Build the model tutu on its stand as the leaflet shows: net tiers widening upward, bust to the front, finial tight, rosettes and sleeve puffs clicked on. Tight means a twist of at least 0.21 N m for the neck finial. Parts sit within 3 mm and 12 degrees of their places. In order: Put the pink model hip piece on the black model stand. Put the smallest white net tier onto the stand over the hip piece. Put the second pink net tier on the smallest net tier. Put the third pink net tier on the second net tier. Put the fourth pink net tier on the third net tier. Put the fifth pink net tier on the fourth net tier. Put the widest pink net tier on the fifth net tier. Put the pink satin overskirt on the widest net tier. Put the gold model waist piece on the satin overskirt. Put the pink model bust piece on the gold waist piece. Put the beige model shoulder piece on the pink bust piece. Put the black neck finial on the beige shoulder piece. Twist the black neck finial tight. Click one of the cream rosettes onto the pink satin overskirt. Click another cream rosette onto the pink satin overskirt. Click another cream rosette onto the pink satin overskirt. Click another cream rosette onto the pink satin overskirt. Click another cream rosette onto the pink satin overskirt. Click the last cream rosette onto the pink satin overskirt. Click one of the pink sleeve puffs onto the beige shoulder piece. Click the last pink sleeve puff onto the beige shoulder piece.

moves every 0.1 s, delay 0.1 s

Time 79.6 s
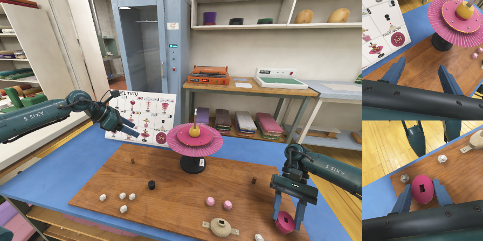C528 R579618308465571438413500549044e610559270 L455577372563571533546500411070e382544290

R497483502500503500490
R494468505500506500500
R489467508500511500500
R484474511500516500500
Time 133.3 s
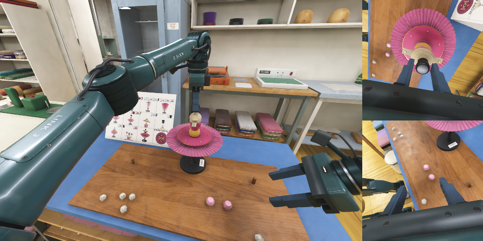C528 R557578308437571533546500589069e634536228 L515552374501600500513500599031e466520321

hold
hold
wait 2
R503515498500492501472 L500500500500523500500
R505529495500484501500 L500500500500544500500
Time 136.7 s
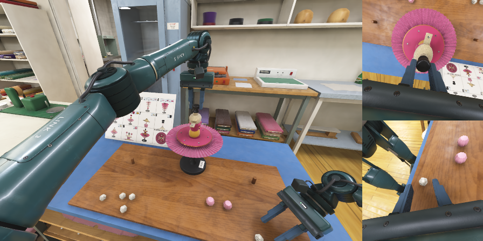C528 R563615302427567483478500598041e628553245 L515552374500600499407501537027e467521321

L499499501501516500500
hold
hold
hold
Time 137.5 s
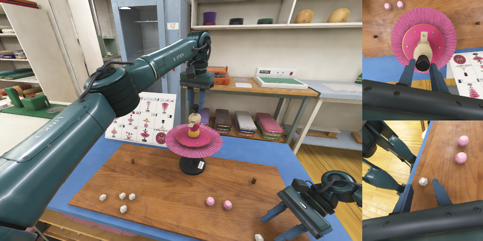C528 R563615302427567483478500598041e628553245 L515552374500600500415500553036e466521321

L501499500500499500500
L500499500500493500500
L499500499500488500500
L499500498500485500500
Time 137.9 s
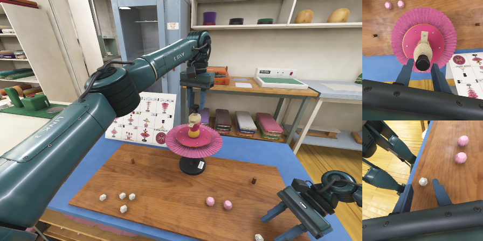C528 R563615302427567483478500598041e628553245 L514552374500600500412500547038e466521321

L499501498500485500500
L499500498500485500500
L499500498500486500500
L499500499500492500500
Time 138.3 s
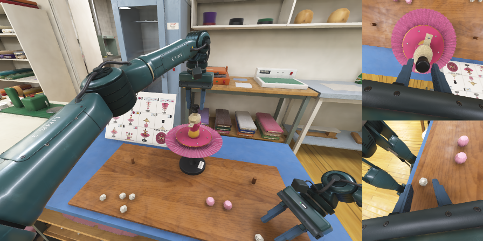C528 R563615302427567483478500598041e628553245 L514552373501600500403500526038e463521322

hold
hold
L500500499500500500462
hold
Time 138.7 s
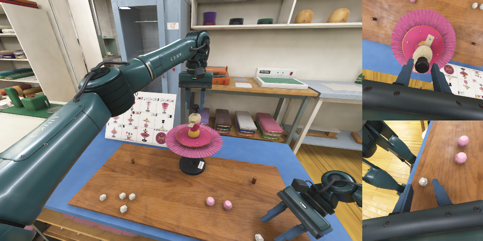C528 R563615302427567483478500598041e628553245 L514552373501600500402501521037e463521322

L500500500
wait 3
L499501500
L499502500
L499502501500505501500
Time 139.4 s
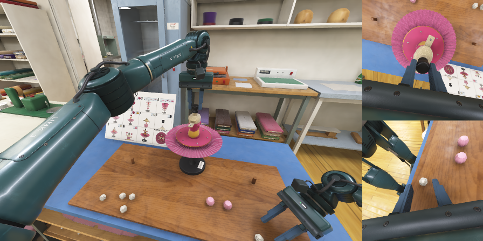C528 R563615302427567483478500598041e628553245 L514552373501600501402501521026e463521322

L499502501500509500500
L499502500500512500500
L499502500500513501500
L499502500500512501500
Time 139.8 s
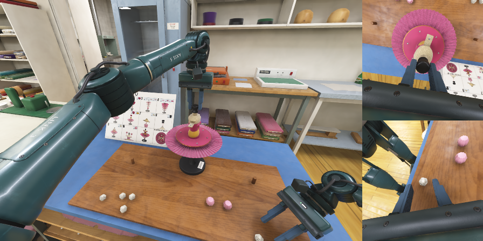C528 R563615302427567483478500598041e628553245 L514552373501600501406501534026e463521322

L499502500500510500500
hold
hold
R493507498 L499502500499502501515
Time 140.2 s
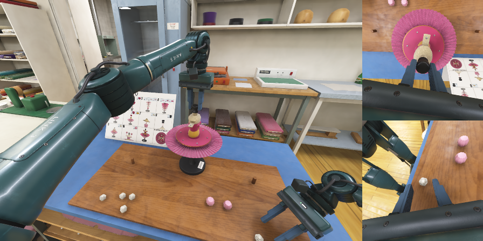C528 R563615302427567483478500598041e628553245 L514552373501600501410501543026e463521322

R486513496
R484515496
R485515496 L499498499
R491513497 L495488493498498501500
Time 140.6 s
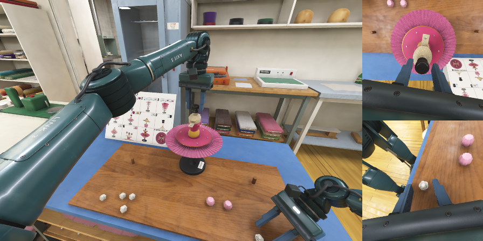C528 R558620300427567483478501598041e627555246 L514553373500600500410500544041e464521322

R496510498501500500460 L489481485496495502500
R499506499501500500460 L480493476494491502500e470491503
R500503500500500500460 L472511471491488503500e456494504
L467522475489486503500e455497501
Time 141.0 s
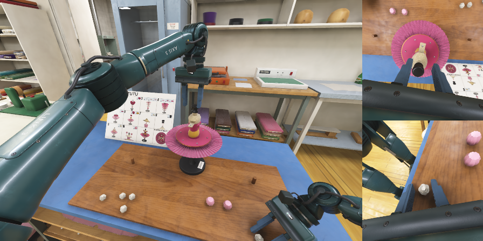C528 R556624300427566484478500598026e627558247 L507549365498600493406500534041e451518323

L466526482489485503500e460500499
R500503499500500499500 L464528486490484502500e460504498
R500500500 L462530487490484501500e459511498
R499485503500502499500 L462529488490484501500
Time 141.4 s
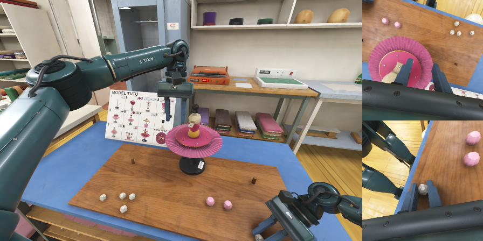C528 R556624300427567484478500598020e627558247 L491561356498597477401500511041e433520322

R498468508500504500500 L463529489490484501500
R495463519500509500500e503482500 L463529488491484500500
R492466530500515500500e500482506 L463529488491484499500
R490469535500518500500 L463528489491485498500
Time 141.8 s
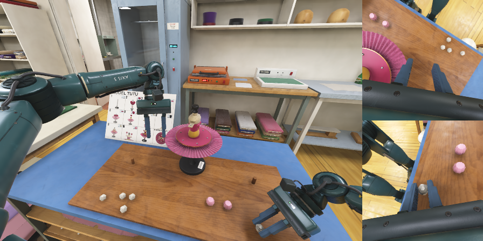C528 R554611306426567492489500599020e628551247 L475574351505593463401500486041e416528318

R490470536500519500500 L463529489491485498500
R489470537500518500500 L464529489491484498500
R488471538500518500500 L463528489491484497500e470515482
R487472540500518500500 L462529489491485496500e470513478
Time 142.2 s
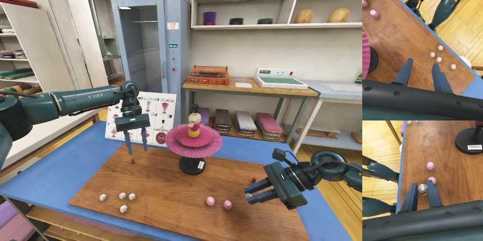C528 R550599320427567509513500599020e626546251 L461585346517587455406500466041e405534313

R486474541501517500500 L463528488492485496500
R484476542501515500500 L463529488492484496500
R483478542500514500500 L464529489493484495500
R481479543500514500500 L463529489493484495500
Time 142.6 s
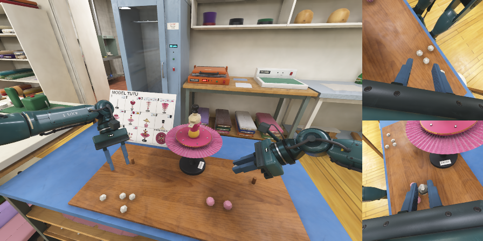C528 R542586340432567530540500592020e618537263 L442600340537578450419500441041e390542300

R480481543501513500500 L463528489493485495500
R479482544501512500500 L463528489494485494500
R481483541500511500500e468482525 L465526490495485494500
R488490524500507500500e479487515 L478516493497491497500
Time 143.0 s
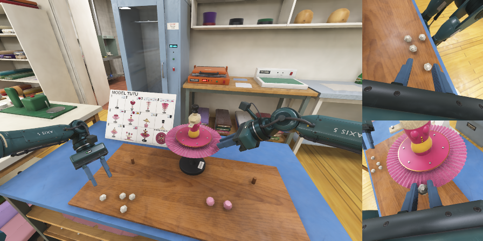C528 R534578357438567541555500583020e609532272 L428611336553570453433500426041e385546294

R497496508e493494504
Re500499500 L502500500500500500500
hold
R499501499
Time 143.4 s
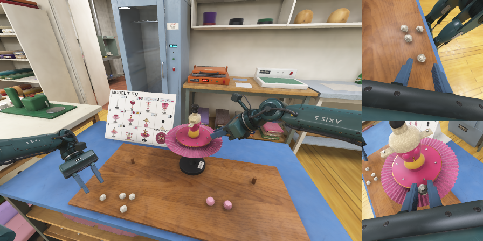C528 R531576364440567545560500580020e603528276 L423615335559567455440500420041e383547291

hold
R499501501 L500499500
R489504511
R480507519
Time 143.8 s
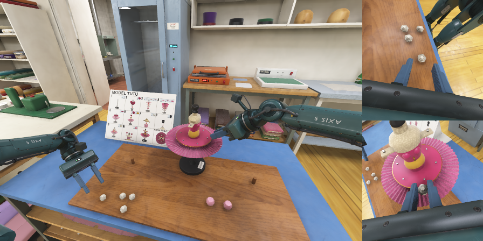C528 R530576364440567545560500580020e601529278 L423615335559567455440500420041e383547292

R484507513
R494506504
R499505501
R499506500
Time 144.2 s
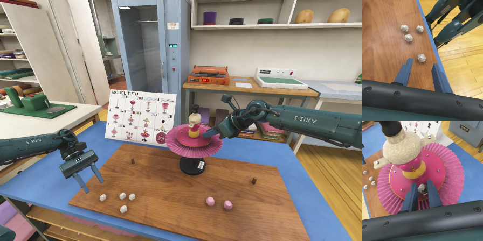C528 R525579369440567545560500580020e596531281 L423615335559567455440500420041e383547291

R498507500
R499507500
R499507500
R499507500499500499500
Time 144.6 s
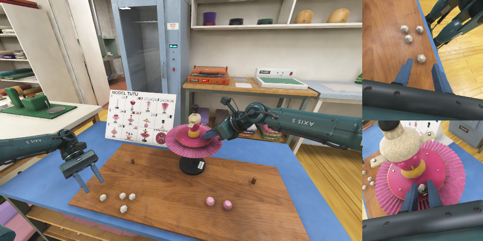C528 R524580369440566545560500580020e596532282 L423615335559567455440500420041e383547292

L500501501
hold
hold
R499505500
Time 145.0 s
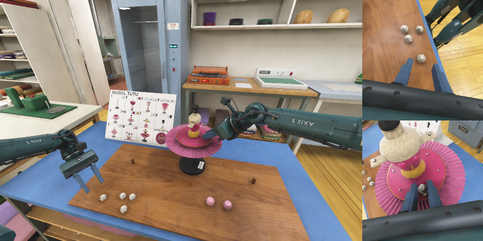C528 R524580369441566546561500580020e596532282 L423615335559567455440500420041e383547292

R498502500
R497501498
R498499497
R499499496
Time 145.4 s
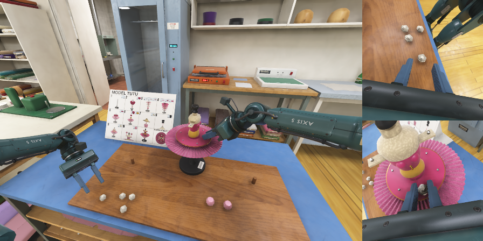C528 R524581369441567545561500579020e596531281 L423615335559567455440500420041e383547291

R500499496
R501499498
R501499500
R501499501
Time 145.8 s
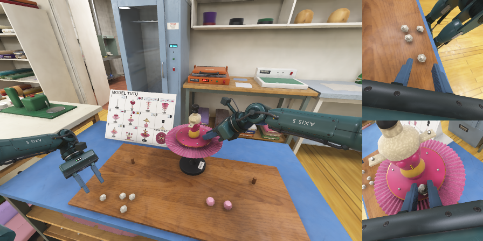C528 R525581369441567545560500580020e597532281 L423615335559567455440500420041e383547291

R500500502
R498501502
R497500500
R498501499
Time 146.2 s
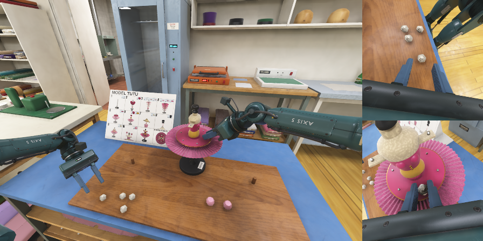C528 R524581369441567545560500580020e596532282 L423615335559567455440500420041e383547292

R499502499
R499503499
R499504500
hold
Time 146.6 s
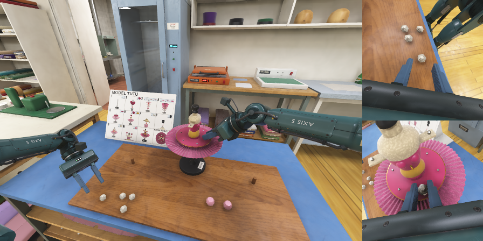C528 R524581369441567545560500580020e596532282 L423615335559567455440500420041e383547292

R498504500
hold
hold
R499502500
R500500499
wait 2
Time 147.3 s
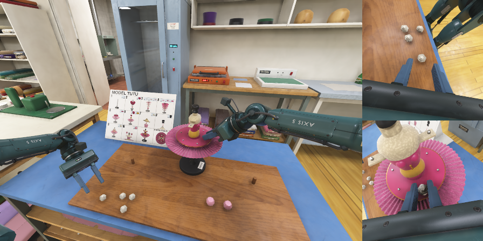C528 R525581369441567545560500580020e597532281 L423615335559567455440500420041e383547291

L507506495
R500502500500500500514 L515512490
R500502500500500500512 L517515487
L515515488
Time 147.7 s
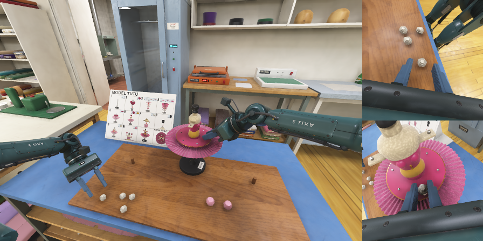C528 R525581369441566545561500580029e597532281 L428620331559567455439500420041e383548291

L510513493
R502500499 L504510498500500500460
R508488494 L501505500
R516477487500499500510 L500502500
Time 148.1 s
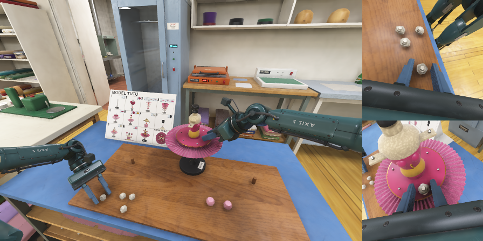C528 R526579367441567545560500580032e598531280 L431624329560567455439500420027e383549291

R524486477500495500500
R529505469499490500500
R530517466499488500500
R530521465500487500500 L500499500
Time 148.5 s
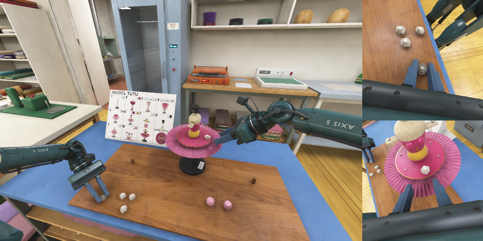C528 R538579355436567537550500586042e611533270 L431624329560567455439500420020e383549291

R530522465500487500500 L504484501500499500500
R530522465499487500500 L511467504500496500500
R531522464499487500500 L524463509500491500500
R530521465500487501500e517513475 L535469514500487500500
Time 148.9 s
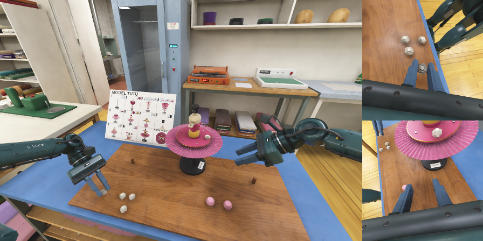C528 R550587342431567526535500594042e619540262 L434615330561567458443500418020e382547289

R530522465500487501500 L542472517500485500500
R529522465500487500500 L543474517500485499500
R530522464499487500500 L543474517500484499500
R531522465499487500500 L543473517500484499500
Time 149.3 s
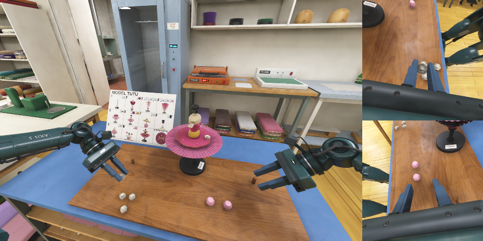C528 R565598324426567510513500599042e628547248 L455601338570567475466500406020e382544289

R531522465500487500500 L543473517500484499500
R530521465500487500500e505505489 L542474518500484500500e507492511
R530521465500487500500e505505485 L542475519500484500500e511491514
R530522465500488500500e505506484 L542475521500484499500e513491518
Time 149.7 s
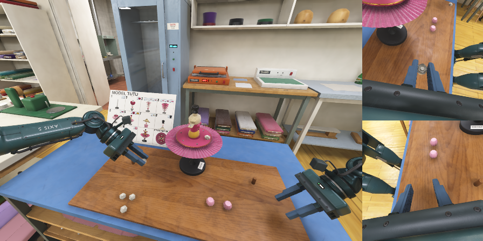C528 R579608309426567495493499600042e631551240 L474589346574567492489500401020e385542294

R530522465499488499500 L541476523500484499500
R528519468499488499500 L539477526500484500500
R517512480500492500500 L538478528500484500500
L535480528500485499500
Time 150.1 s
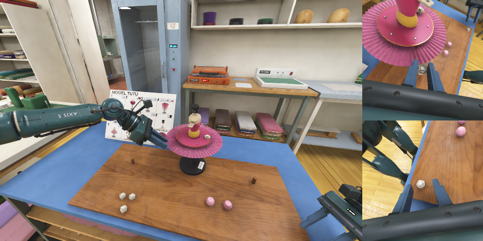C528 R590615296427567484478500598042e632552234 L492579357574567510514500401020e394536304

R500501500 L521488517500491499500
L506497506
L499501501500499500500
hold
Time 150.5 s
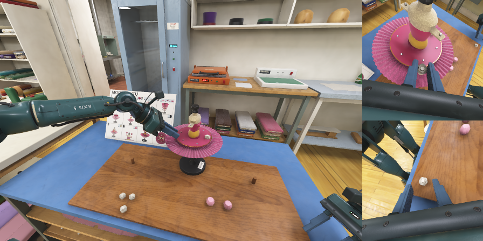C528 R590616296428567483477500597042e632552235 L497576362573566516522500402020e398534307

hold
L500500500
L502501500
L514504502
L525507504
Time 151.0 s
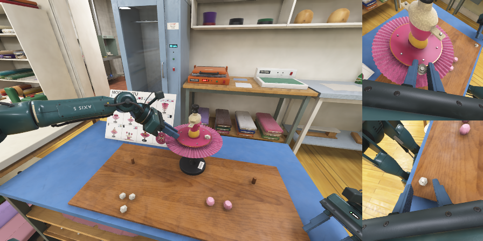C528 R590615296428567483478500597042e632552235 L498576362573566516522500402020e400534309

R501500500 L520507503
L507505501
L501505500
L501506500e502497501
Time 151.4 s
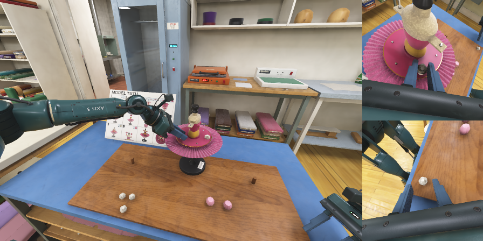C528 R590615296428567483478500597042e632552235 L505579363573567516522499402020e403534312

L502507500e502497501
L501507499e501502501
hold
hold
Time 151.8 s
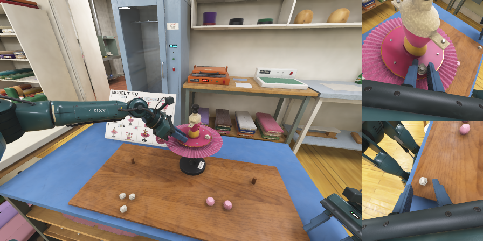C528 R590616296428567483478500597042e632552235 L505581363573566516522500402020e404534312

hold
L500501500
L500499500
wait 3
R493506498 L500500500
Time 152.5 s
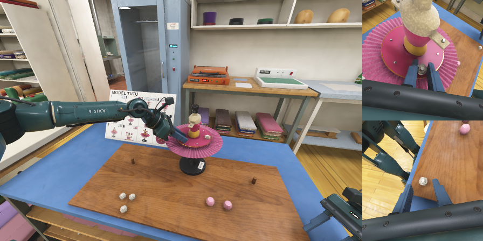C528 R590616296428567483478500597042e632552234 L505581363573567516522500402020e404534312

R486513496 L500501500500500500515
R483516495 L500501500500500500512
R484515495
R490513497
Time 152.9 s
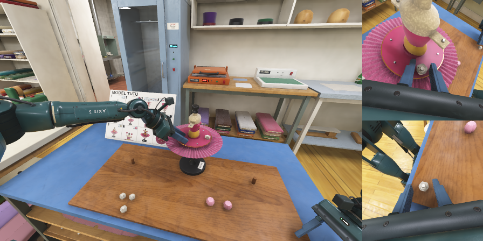C528 R584622294428567483477500597042e632555235 L505581363573567516522500402032e404534312

R496510499500500500460 L498498499
R499506499500500500460 L490486497
R500502499500500500461 L481475495500502500510
L476483490500509501500
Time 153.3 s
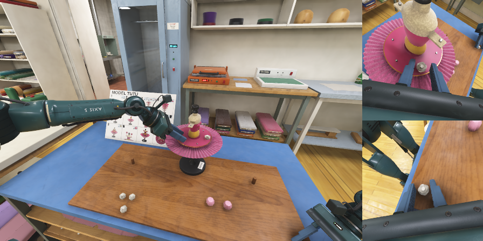C528 R583624294427567483477500597021e631556235 L501575362573567516521500402038e400533309

L476499485500515502500
L476508484499517502500
R500499500 L477511483499518502500
R498485504500502500500 L478513483500518503500
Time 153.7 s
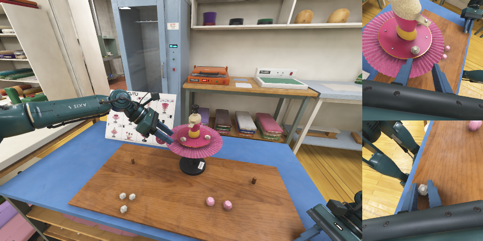C528 R582624294428567483478500597020e631556235 L490577355573569497496500400042e395537305

R495468510500504500500 L478513483500518503500
R488466523500507500500 L477512484501518502500
R480472535500510500500e497489516 L477514484501518502500
R477476541500512500500 L477516484500518502500
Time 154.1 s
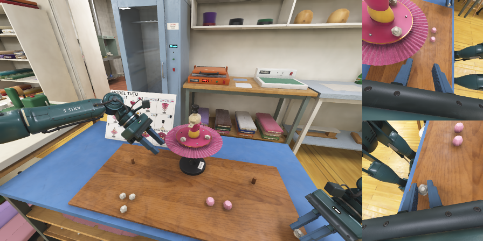C528 R577611303426567491488500599020e631551238 L480583347567571479469501405042e393539303

R477476542500513500500 L477518484500518503500
R478476542500514500500 L478519483501518503500e500500499
R478477542500514500500 L478521483501518502500
R477477542500513500500 L477523484501519502500
